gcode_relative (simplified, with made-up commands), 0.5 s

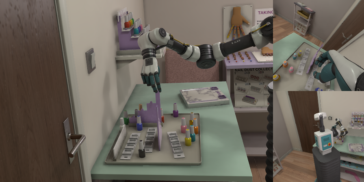R 470 -472 220, -11 13 -99, 77 63 -1, 22, tips 15 28 124, 24 65 125, 6 65 125, -10 40 66, -21 39 60. Base. Camera 1458 588 691, -60 -74 -31, -75 65 -8

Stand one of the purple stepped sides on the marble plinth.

G91 G1 X0.5 Y3.2 Z-3.7 A0.2 B-0.2 C0.4 S21.9
